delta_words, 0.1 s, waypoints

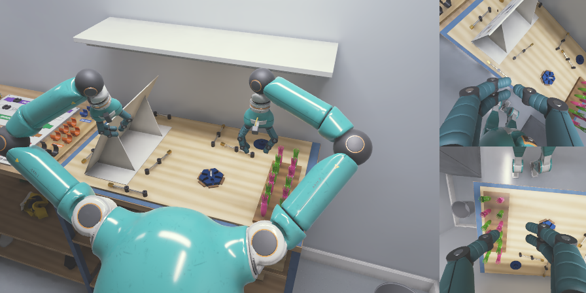R 116 694 905, 0 100 0, -98 0 19, 43, tips 0 -30 145, 12 29 147, -12 29 147. L -323 647 941, 7 91 40, 94 -20 29, 3, tips 0 9 140, 12 -11 143, -12 -11 143. Base. Camera 975, 0 60 80, 100 0 0

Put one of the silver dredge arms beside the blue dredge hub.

R left 3 down 1 away 2 tipaway 0 open 1t500500500i500500500m500500500 L left 4 down 2 away 2 tipnear 1 cw 1 open 28t500515506i500488504m500488504 B512539548
